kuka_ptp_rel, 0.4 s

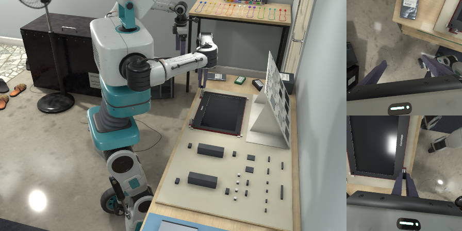R joints 90 -11 -101 59 -85 81 15, 473 107 86, 0 0 -100, -81 58 0, 12. L joints 110 67 -113 99 -83 84 -159, 452 382 149, 0 0 -100, -17 -98 0, 128. Torso joints 390. Base. Camera -221 -1318 1003, 29 76 -58, 94 -34 1

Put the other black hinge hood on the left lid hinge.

R: PTP_REL {A1 -2.75, A2 -0.62, A3 -1.69, A4 -1.45, A5 -1.46, A6 -2.28, A7 -0.50}
R: GRIP(9.0)
L: PTP_REL {A1 0.02, A2 0.05, A3 -0.01, A4 0.05, A5 -0.01, A6 0.00, A7 0.00}
